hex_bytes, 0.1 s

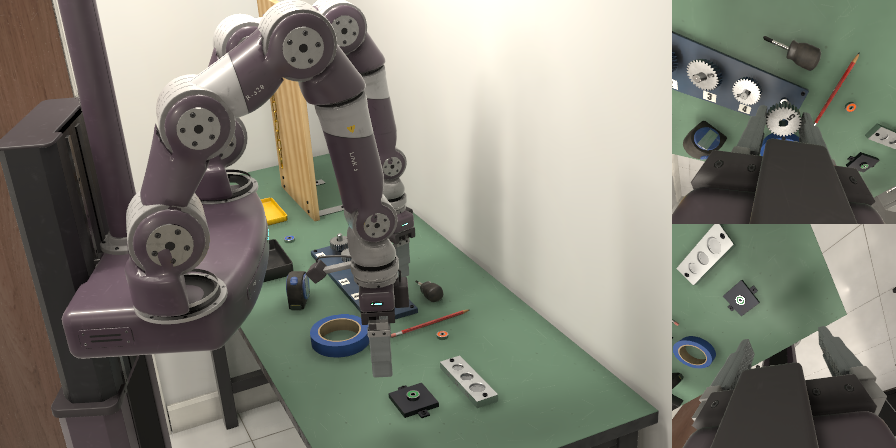R -3 756 1145, 0 100 0, -3 0 -100, 94. L 32 837 1556, -1 100 0, 56 0 -83, 47. Base. Camera 933, -4 43 90, 100 10 0

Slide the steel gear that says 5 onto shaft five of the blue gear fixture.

8008008008008008000007EE8068268007FE80EB28800800800
